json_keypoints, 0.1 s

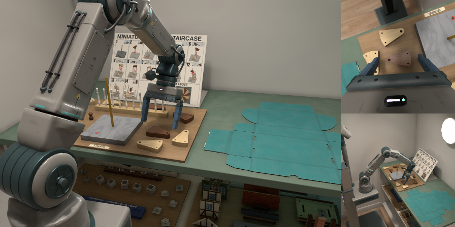R 505 -109 61, -39 12 -91, 29 96 0, 110. Camera -319 -363 511, 87 22 -44, 23 -97 -3
{"arm": {"points": [552.6, -123.1, 169.9, 486.3, -171.1, 60.7, 524.5, -46.8, 60.4]}}

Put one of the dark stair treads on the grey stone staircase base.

{"arm": {"points": [552.5, -122.9, 163.9, 488.3, -164.8, 54.6, 522.6, -52.9, 54.3]}}
